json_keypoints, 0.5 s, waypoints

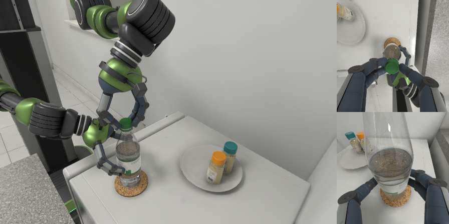R 755 58 84, 82 26 -50, 30 -95 0, 56, tips 0 -37 145, 12 36 147, -12 36 147. L 762 58 223, 0 0 -100, -17 -99 0, 23, tips 0 20 145, 12 -20 146, -12 -20 146. Camera 1099 -140 495, -59 60 -53, 69 72 5
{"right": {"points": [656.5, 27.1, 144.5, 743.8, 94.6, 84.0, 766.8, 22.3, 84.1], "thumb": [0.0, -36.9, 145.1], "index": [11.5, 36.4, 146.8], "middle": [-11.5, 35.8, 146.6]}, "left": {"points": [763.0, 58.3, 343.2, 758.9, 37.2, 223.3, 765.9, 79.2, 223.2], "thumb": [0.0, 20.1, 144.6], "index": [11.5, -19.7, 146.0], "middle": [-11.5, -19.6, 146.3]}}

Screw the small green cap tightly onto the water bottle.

{"right": {"points": [656.2, 26.9, 144.6, 745.7, 87.5, 84.2, 764.3, 29.3, 84.2], "thumb": [0.0, -20.2, 142.2], "index": [11.5, 22.0, 144.5], "middle": [-11.5, 21.4, 144.4]}, "left": {"points": [763.1, 58.2, 345.1, 769.1, 32.8, 225.2, 756.2, 83.1, 225.1], "thumb": [0.0, 24.8, 144.6], "index": [11.5, -24.8, 146.4], "middle": [-11.5, -23.1, 146.3]}}
